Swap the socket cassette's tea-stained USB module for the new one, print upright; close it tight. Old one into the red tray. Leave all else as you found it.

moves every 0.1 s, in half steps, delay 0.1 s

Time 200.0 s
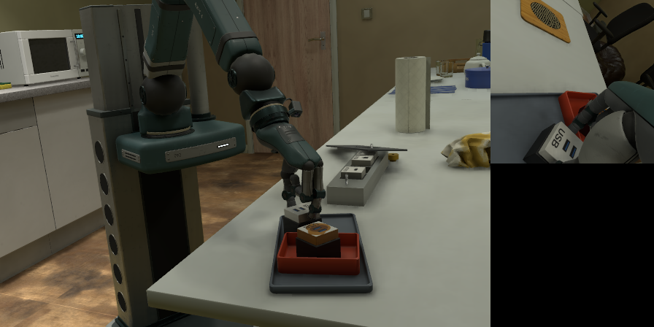C514 R519567437492599493559500419023t515520625i515572625m506543569e470460523

R505504508471446531500
R504504509467446529500
R504504509461448528500
R501506510458452525500
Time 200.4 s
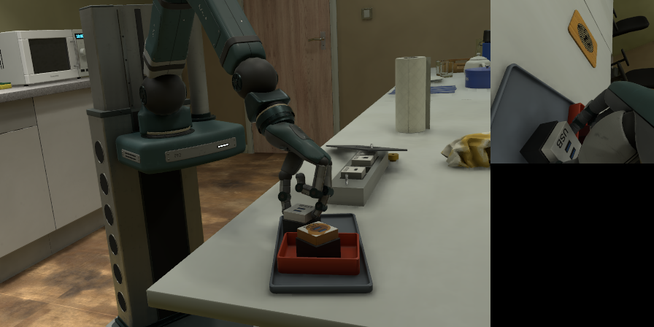C514 R519567438479591465585499448023t515520625i515572625m506543569e471459525

R499506509458460521500
R500506507462468516500
R501506506469478511500
R500504504479486508500
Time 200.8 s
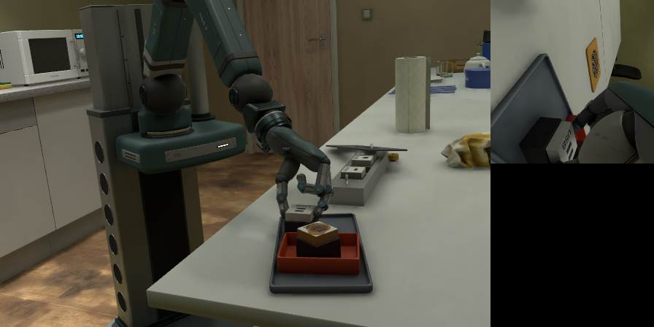C514 R520568438480575437595499469023t515520625i515572625m506543569e472459526

R499502502490492505500
Rt500503500i501497500m500500499
R500502500500500500500t500501500i500499500m500500499
Rt500499500i500501500m500500501
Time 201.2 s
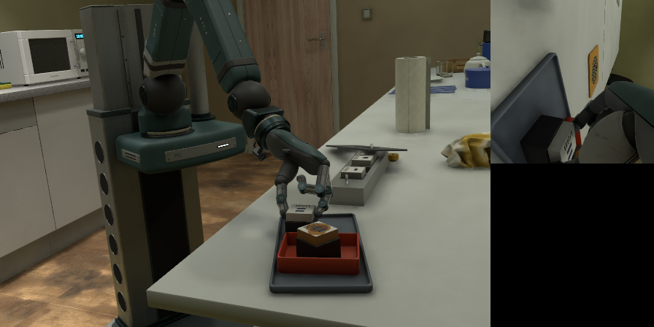C514 R519568439481572433596500473023t515519625i515572625m506543568e472459526

Rt500497500i500503500m500500501
Rt500495500i500505500
Rt500494500i500507500m500500502
Rt500496500m500500503
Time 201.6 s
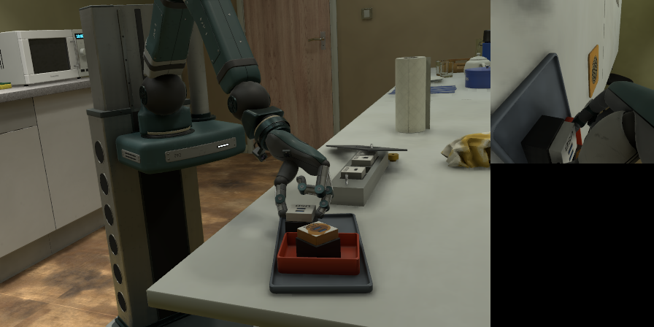C514 R519568439481572433596500473030t515515625i515577625m506543570e472459526

Ri500503500m500500504
hold
hold
R500498500
R501494498507504497500m500500501
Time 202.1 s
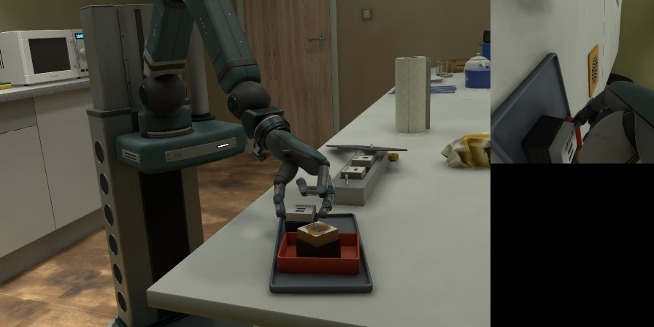C514 R519568439481572433596500473033t515513625i515580625m506543573e472459526

R499488497516510494500
R499480494527520491500
R500476493535528486500
R501474491542538479500
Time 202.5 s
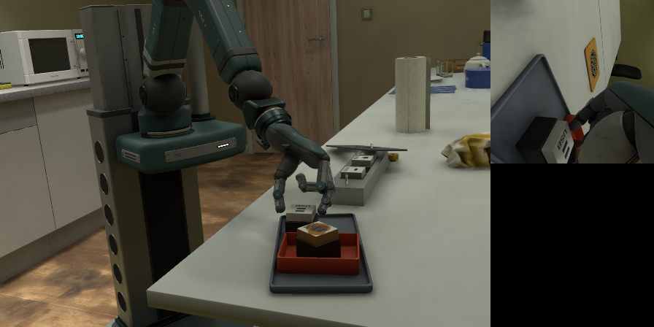C514 R519564438479585453591499458034t515513625i515580625m506543574e470457527

R500478488545548474500
R498486489545556469500
R496494491539560468500
R495498492534562465500
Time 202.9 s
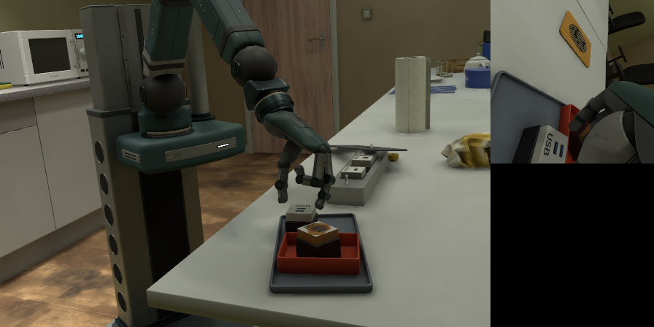C514 R519563438485598484571499430034t515513625i515580625m506543574e470458526

R493498493528564463500
R492500495523564460500
R490500496519564458500
R489502498514564455500
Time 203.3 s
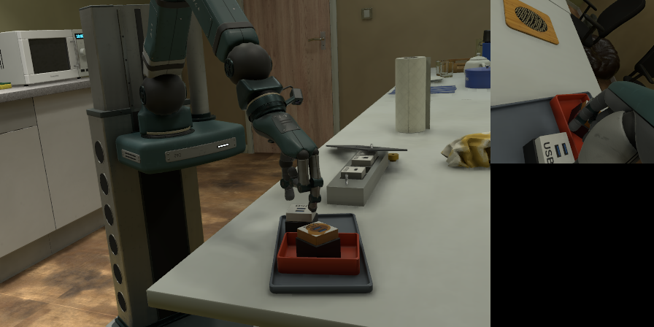C514 R519562437510599503533500406034t515513625i515580625m506543574e468458525

R490502501509562451500
R489508502504558448500
R489516502500552448500
R491524504495544452500
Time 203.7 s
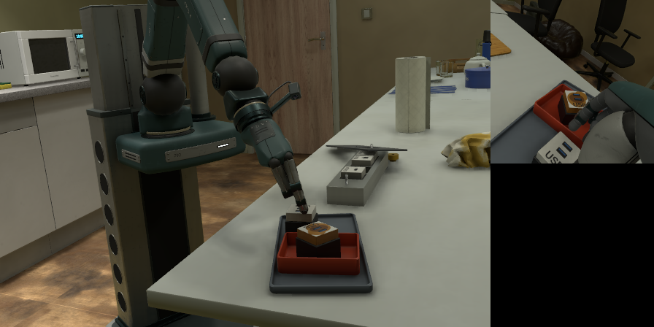C514 R518564437548587494488500401034t515513625i515580625m506543574e467457526

R492524505493534458500
R495518504494524468500
R497512501497514479500t500505500i500495500
R497508501498506489500
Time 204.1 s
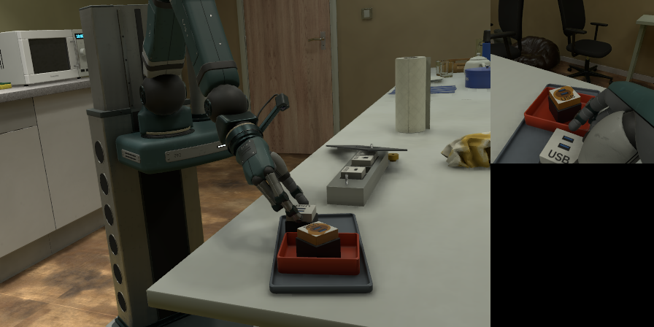C514 R518567438562576483473500404033t515513625i515579625m506543574e467459523

Rt500505500i500495500
R500500500500500500500t500505500i500495500
Rt500505500i500495500
Rt500505500i500495500
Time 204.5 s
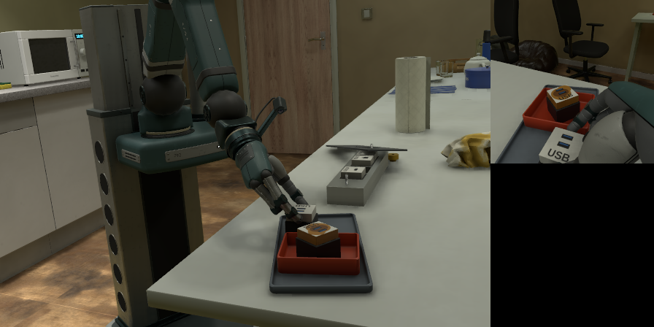C514 R518567438563575482473500404024t515519625i515574625m506543574e467459523

Rt500501500i500498500
Rt500504499i500496499m500500498
Rm500500497
R500498500502496508500t500506499i500494499m500500497
R501498498504488517500m500500497
R505496496505480529500m500500497
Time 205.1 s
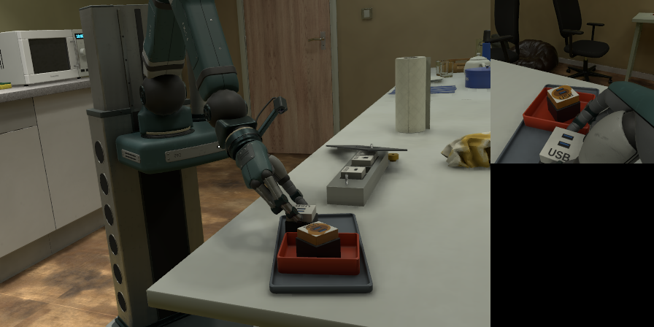C514 R518567438561578484475500403023t515520625i515572625m506543571e467459523

R508496495507470538500
R508496495504462545500
R508496495502454549500
R508498498499450547500
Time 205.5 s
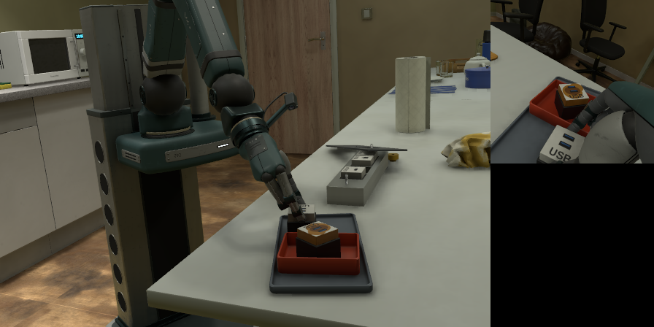C514 R518567437540592498497499400022t515520625i515572625m506543569e468459524

R510500499496446544500
R509500501489444543500
R509500501487444539500
R507500504486448534500
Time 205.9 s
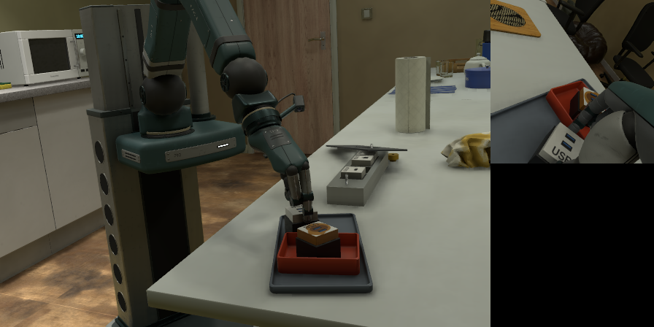C514 R519567437508600503535500406022t515520625i515572625m506543569e470460523

R507502504485454528500
R505502503487464520500
R503502502491476514500
R502502501496488507500
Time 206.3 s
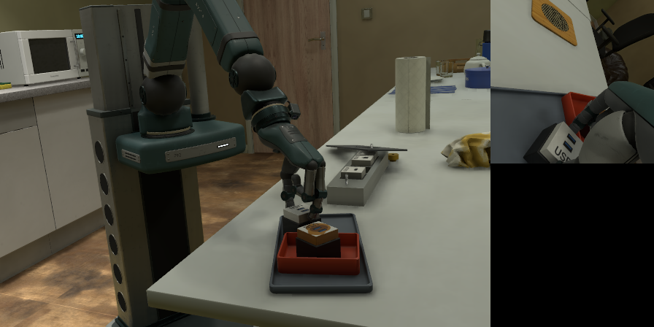C514 R519567437491599493561500421022t515520625i515572625m506543569e471460523

Rt500504500i501496500
Rt500501500i500499500
Rt500499500i500501500
Rt500497500i500503500
Rt500495500i500505500
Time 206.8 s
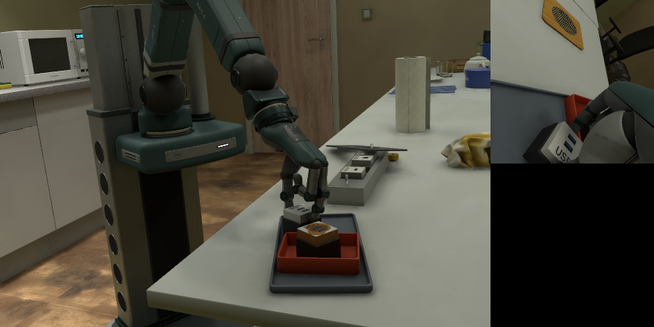C514 R519567437489599491563500423025t515519625i514574625m506543569e471460523

Rt500493500i500507500m500500503
Rt500495500m500500504
Ri500503500m500500504
Rm500501503
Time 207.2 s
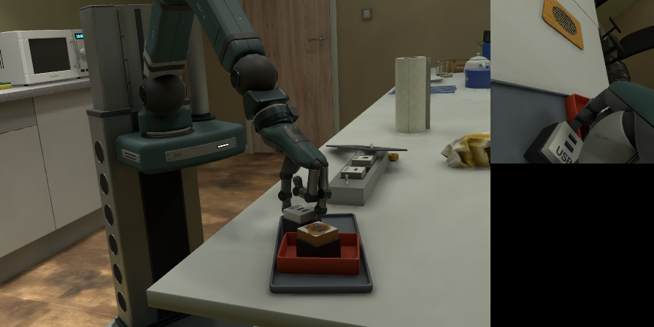C514 R519568437489599491563500422034t515513625i514581626m506543573e471460523

Rt501500500i501500500
R500496500
R500486500
R500474500
R500460500
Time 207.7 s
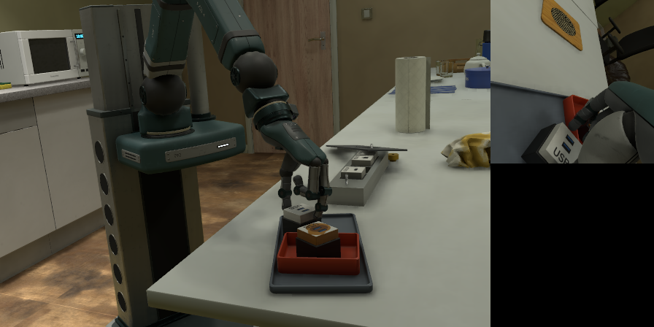C514 R519564438489599491563500422034t515513625i515580626m506544574e470459524

R500450500
R500452500
R500466500
R500482500
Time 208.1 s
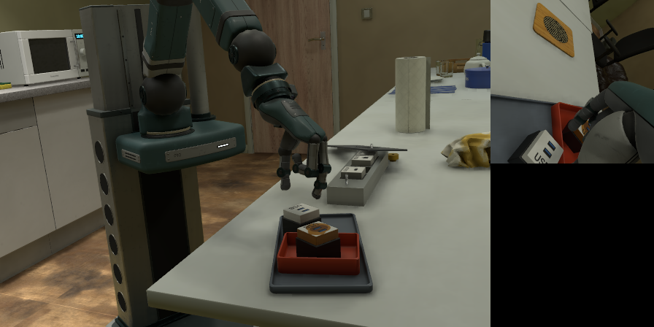C514 R519556437489599491563500422034t515513625i515580626m506544574e468457528

hold
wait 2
Rt500499500i500503500m500500501
Rt500487500i500516498m500503512
Rt497471496i503533491m498526535
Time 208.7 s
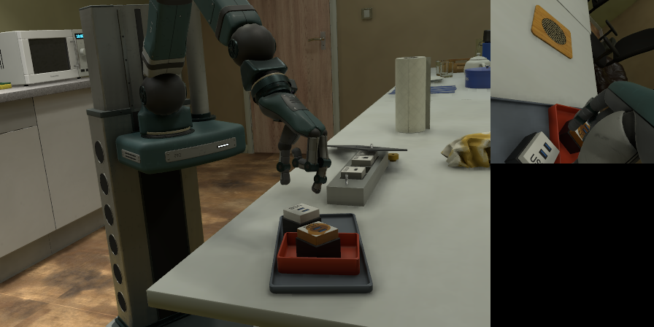C514 R519555438489599491563500422039t515511625i515585625m506544577e468456528

Rt498460488i505542484m498564538
Rt501464483i505531486m498579522
Rt501476484i504520488m500560503
Rt501489491
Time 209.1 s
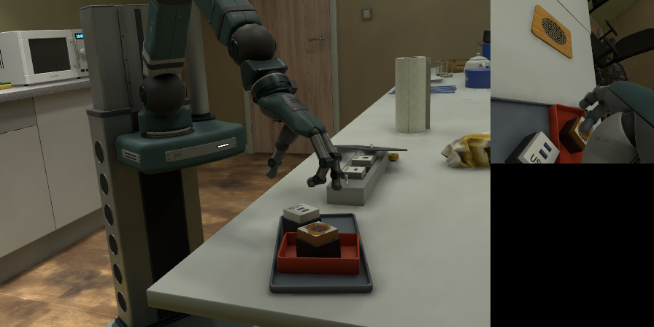C514 R519555438489599491563500422096t515468611i520626610m504618613e468456528

Rt500496496m500512495
Ri500501499
R498506499t500507506i500488510m500491509
R499516497501504498500t500512509m500489509
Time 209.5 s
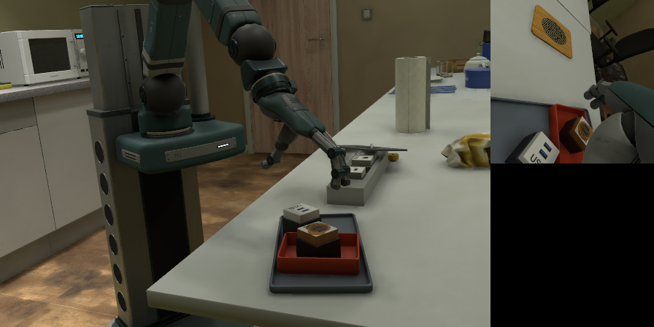C514 R519556437489599491563500422096t515465608i521628608m504628611e468456528

R499524497502506497500t500512509i500488510m500488510
R499526497502506497500t500510506i500487508m500487508
R499526497502504497500i500487508m500488507
R499524497501504498500t500504502i500487507m500487505
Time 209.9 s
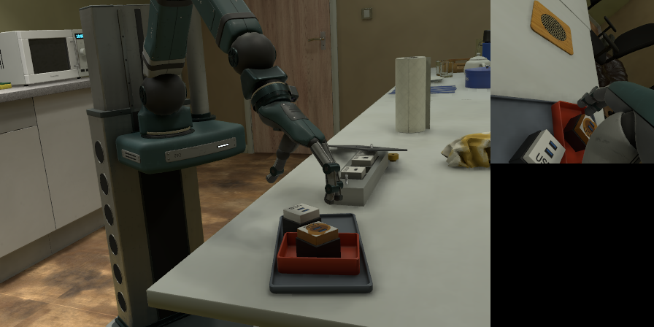C514 R519561437491599493560500420096t515478617i521612621m504611623e469458525

R498522499t500503502i500487504m500487502
R500518500t500504503i500487502m500488501
R500518500t500508504i500489500m500488500
R500518500t500509504i500489500m500488500
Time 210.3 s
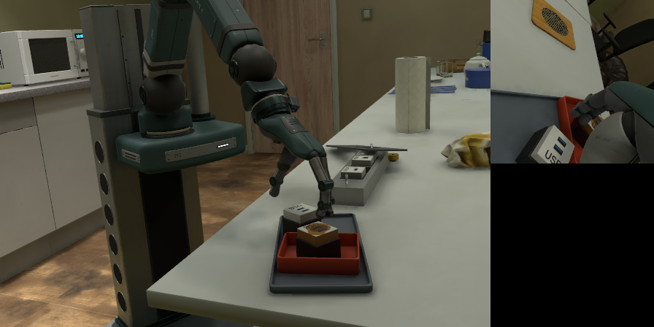C514 R519564437491599494559500420096t515482620i521597626m504597625e470460524

R500514500t500512504i500488500m500488500
Rt500511502i500488500m500488500
Rt500511501i500495500m500495500
Rt500512500i500495500m500495500
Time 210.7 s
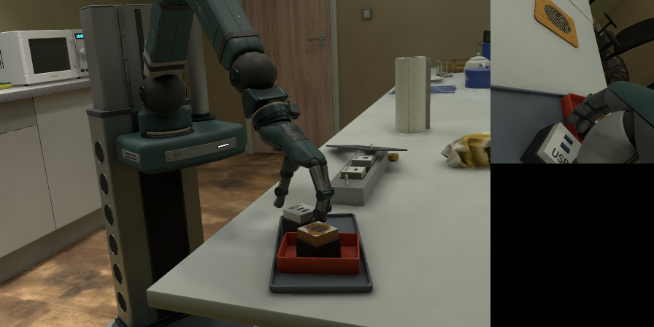C514 R519567437491599494560500420070t515497625i521582625m504582625e470460523

Rt500511500i500496500m500496500
Rt500511500
Rt500511500
Rt500503500i500497500m500498500
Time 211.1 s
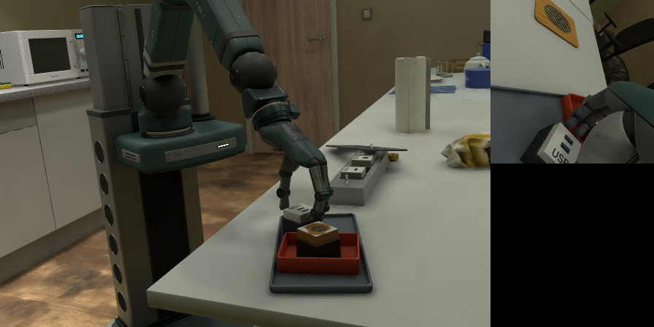C514 R519567437491599494560500420055t515508625i521579625m504579625e470460523

Rt501510499i500492499m500496499
Rt500502500i500498500m500499500
Rt501512499i500495499m500497499
Rt500504500i500496500m500496500
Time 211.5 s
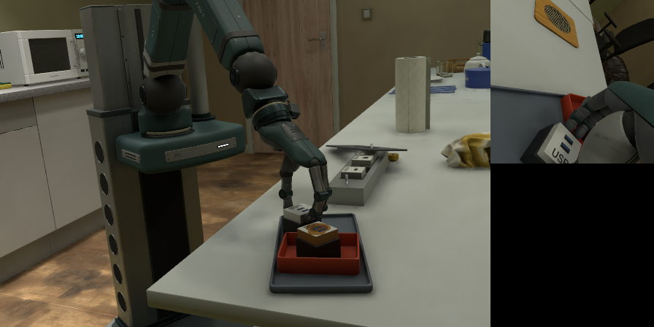C514 R519567437491599494560500420043t515517624i521574625m504576625e470460523

Rt500504500i500496500
Rt500498500i500502500m500496500
Ri500502500m500496500
Rt500505500i500498500m500499500
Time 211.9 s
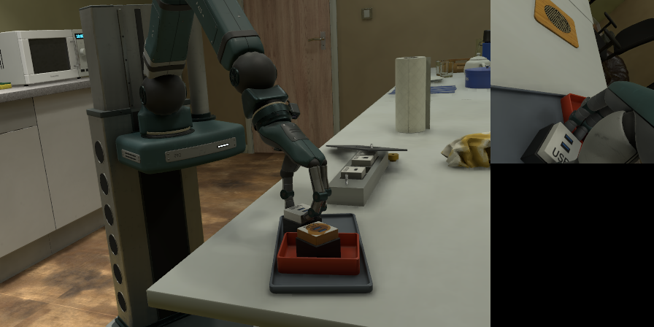C514 R519567437491599493560500420040t515518624i521573625m504572625e470460523

Rt501516497i500490498m500497499
Rt502526494i499484497m500495498
Rt502526493i499484496m500492497
R500498500t502526493i499483496m500491497
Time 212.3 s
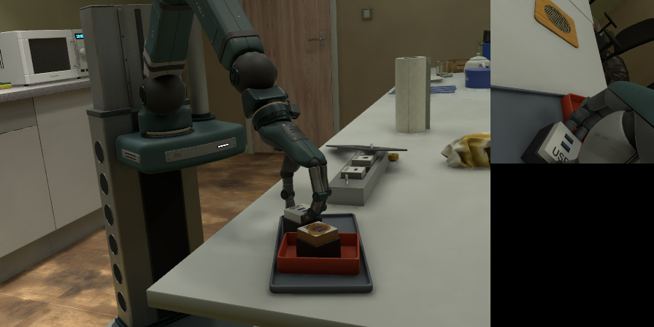C514 R519567437491599494560500420036t516521624i521572625m504572625e470460523

R500484500
R500466500
R500450500
R500442500
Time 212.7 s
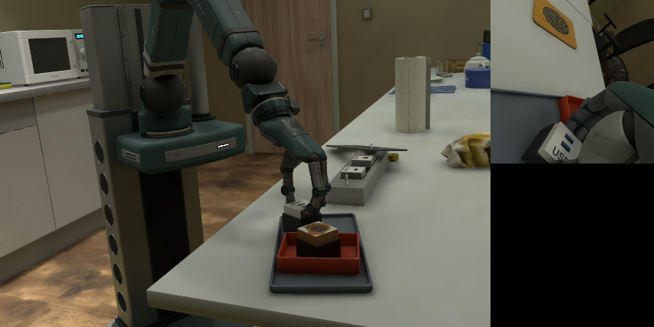C514 R519562437491599493560500420035t516521624i521571625m504571625e469458525

R500446500
R500458500
R500476500
hold
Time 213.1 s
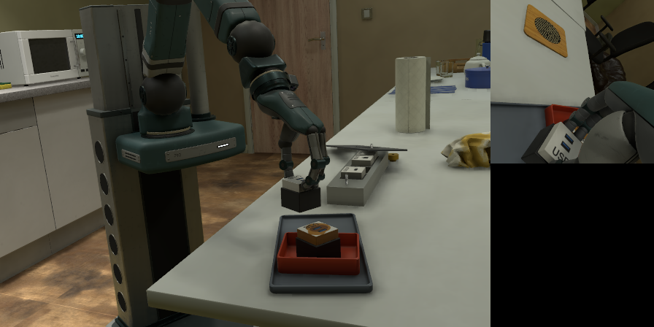C514 R519553437491599493560500420035t516521624i521571625m504571625e467456529

hold
hold
R508500517500498500500
R521500537500494500500
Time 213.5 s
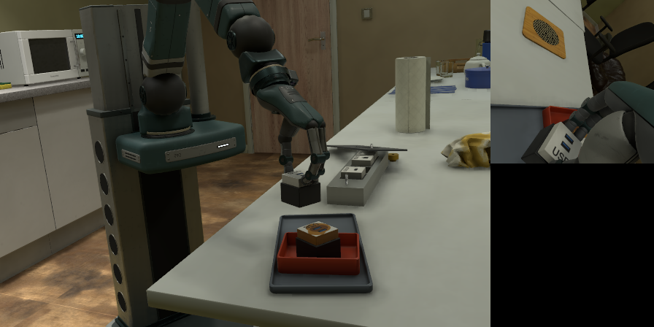C514 R519552437491599494560500420035t516521624i521571625m504571625e467455529

R538500564500488500500
R546500584500482500500t501526493
R555498596500478500500
R561498602500478500500
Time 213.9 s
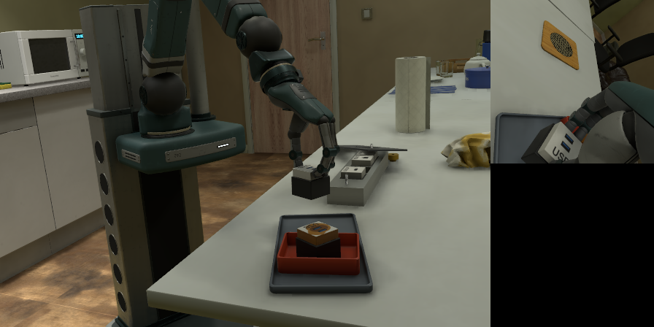C514 R528552453492599492569500427035t515521624i521571625m504572625e467452537

R561500605500476500500
R561500605500476500500
R562498608502474501500
R565498607502474501500
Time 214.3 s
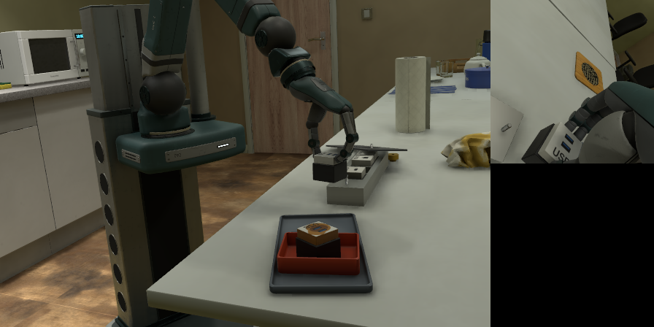C514 R540552474493599490580500440035t515521624i521571625m504572625e468449545

R565500607500474500500
R561500605500474500500
R555500596500476500500
R548500582500480500500
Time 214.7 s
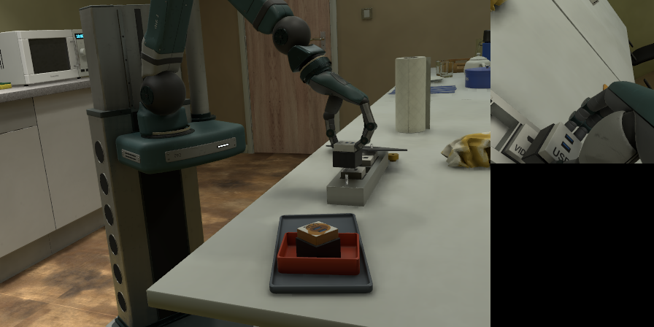C514 R550552492494599489589500454035t515521624i521571625m504572625e469448551

R531512555501488498500
R516520531503494499500
R508518514
R505506508500498500500
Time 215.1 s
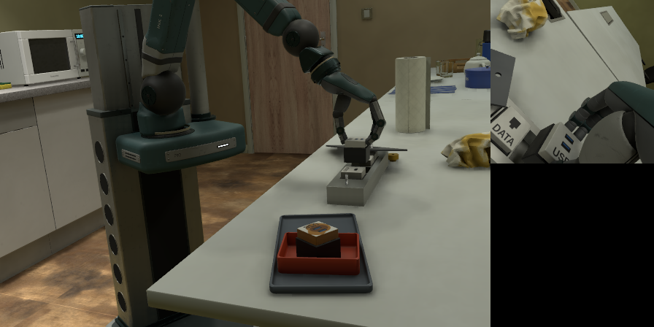C514 R555555501495599489592500461035t515521624i521571625m504572625e471449552

hold
R500500500
hold
R501502498502500501500
R500506500
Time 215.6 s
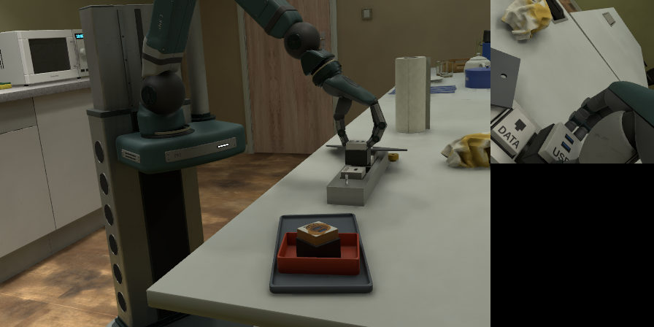C514 R556555502495599489592500461035t515521624i521571625m504572625e471449552

R500508500
R500510500
R500512500
R500512500
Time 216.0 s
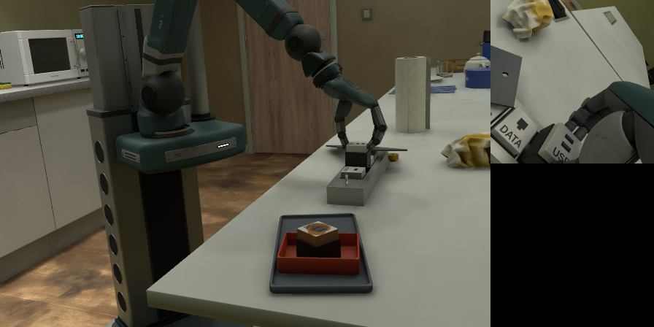C514 R556557502495599489592501461035t515521624i521571625m504572625e472449551

R500512500
R500512500
R498512499
R498512499
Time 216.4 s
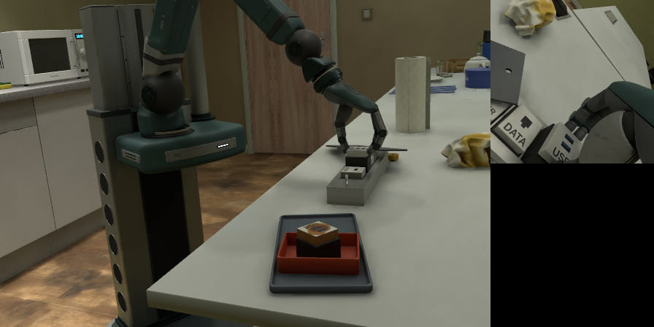C514 R556559502495599489592501461035t515521624i521571625m504572625e473450551

R500514500
R500516500
R500516500
R498518499
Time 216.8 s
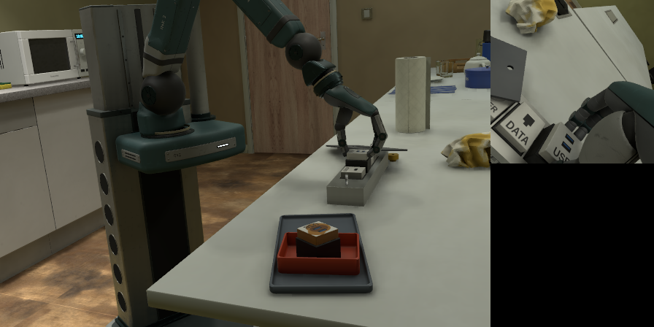C514 R556561501495599489592500461035t515521624i521571625m504571625e474450550

R500520500
R500520500
R500520500
R500520500
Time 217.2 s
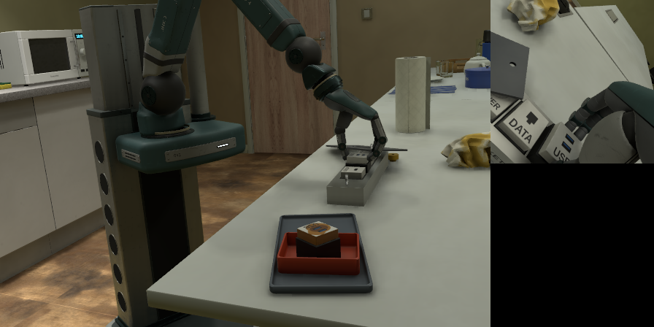C514 R556563501495599489592500461035t515521624i521571625m504571625e476451549

R500520500
R500520500
R500520500
R500520500
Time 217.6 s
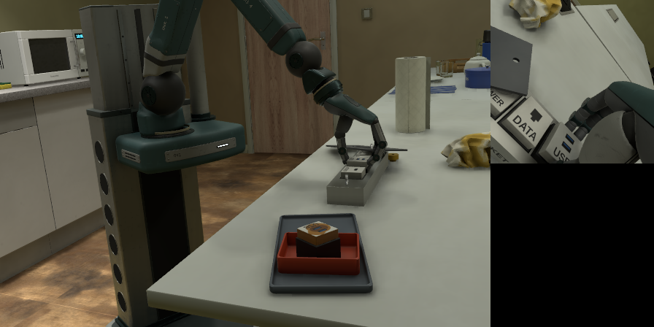C514 R556565501495599489592500461035t515521624i521571625m504571625e477452548

R500520500
R500520500
hold
hold
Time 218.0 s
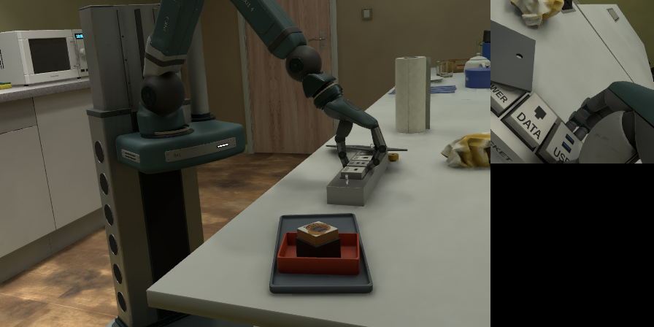C514 R556567501495599489592500461035t514521624i521571625m504571624e478452548

R500518500
R500520500
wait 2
R498510499
R498502499t502520495i500488497m501494498
R500500500t501507499i500496499m500498500
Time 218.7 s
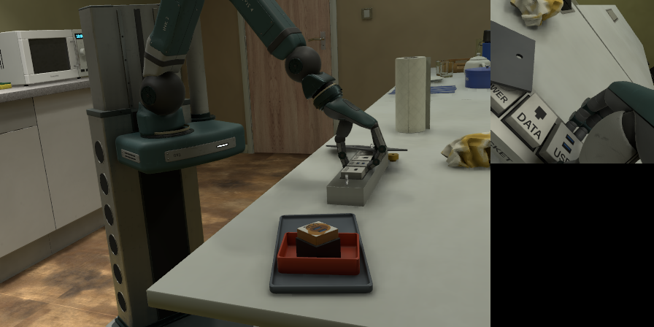C514 R556567501495599489592500461035t514521624i520571625m503571624e477452548

Rt500499500i500501500m500501500
Rt500497500i500503500m500503500
Rt500495500i500505500m500505500
Rt500488500i500513500m500513500
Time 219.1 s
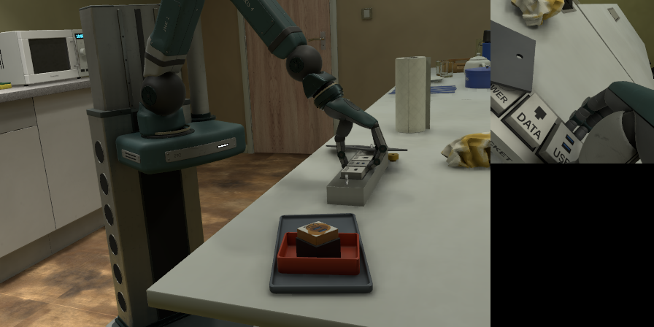C514 R556567501495599489592501461041t514517624i521573625m504574625e477452548

Rt501490500i500515500m500510500
Rt501494500i501514500
Ri501504500
R498500499t500501500i500498500
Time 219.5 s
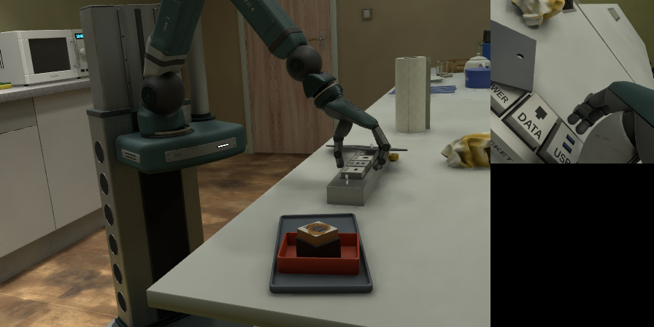C514 R556567501495599489592501461063t515508624i521589625m504584625e477452548

Ri500496500
hold
hold
R500490500
R502482501501502498500
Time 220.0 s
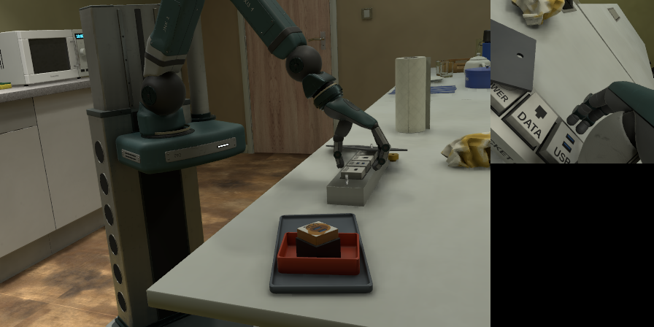C514 R556567501495599489592501461060t515509624i521585625m504584625e477452548

R502478501
R500480500
R500488500
hold
